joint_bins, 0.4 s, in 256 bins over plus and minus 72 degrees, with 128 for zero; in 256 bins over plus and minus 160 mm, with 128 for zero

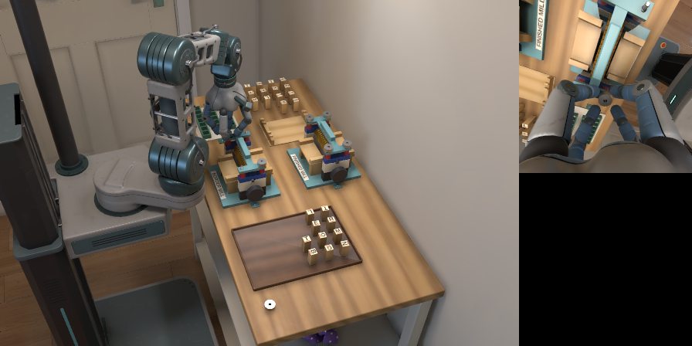R joints 31 -80 -8 129 0 59 -106, 375 113 146, 0 0 -100, -91 42 0, 34, tips 0 -27 158, 26 0 157, 0 26 158, -26 0 158. Torso joints 588. Base. Camera 52 -1112 1141, 24 70 -68, 95 -32 0

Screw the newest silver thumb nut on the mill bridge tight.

129 126 130 128 128 127 45 36 128 132 128 125 128 129 128 124 128 133 128 128 128 128 128 128
